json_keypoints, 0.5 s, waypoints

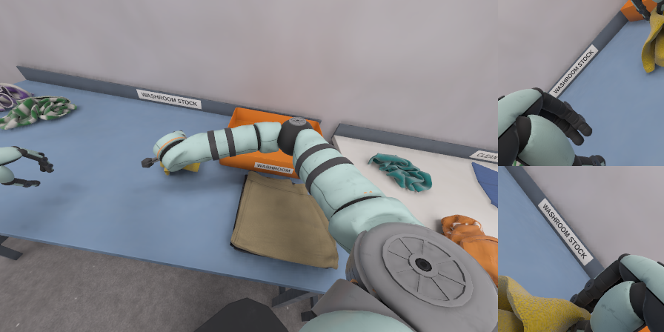R 651 -139 894, 36 -13 -92, 86 -32 39, 2, tips 4 25 104, 18 36 103, 3 44 108. L 638 183 943, 20 -17 -97, -73 63 -26, 23, tips 13 -21 104, 18 -57 105, 3 -56 105. Base. Head -34 35. Camera 178 -49 1293, 53 -46 -71, -55 -83 12
{"right": {"points": [607.6, -123.0, 1004.8, 641.8, -135.6, 889.9, 660.8, -142.8, 898.5], "thumb": [3.5, 25.2, 103.6], "index": [17.5, 36.1, 103.3], "middle": [3.4, 43.6, 108.0]}, "left": {"points": [614.2, 203.0, 1059.1, 622.7, 196.1, 937.7, 653.8, 169.3, 948.9], "thumb": [12.8, -21.5, 104.1], "index": [17.5, -56.8, 105.1], "middle": [3.4, -56.5, 105.1]}, "base": [0.0, 0.0, 0.000], "head": [-0.599, 0.618]}

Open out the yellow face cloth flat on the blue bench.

{"right": {"points": [533.1, -98.1, 954.4, 586.6, -117.8, 848.3, 602.3, -123.7, 859.2], "thumb": [17.6, 65.6, 82.4], "index": [13.8, 14.0, 87.8], "middle": [4.8, 24.7, 96.1]}, "left": {"points": [614.3, 203.2, 1059.1, 622.6, 196.3, 937.7, 654.0, 169.4, 948.9], "thumb": [12.1, -20.9, 104.0], "middle": [3.4, -56.8, 105.2]}, "base": [0.0, -0.2, 0.000]}
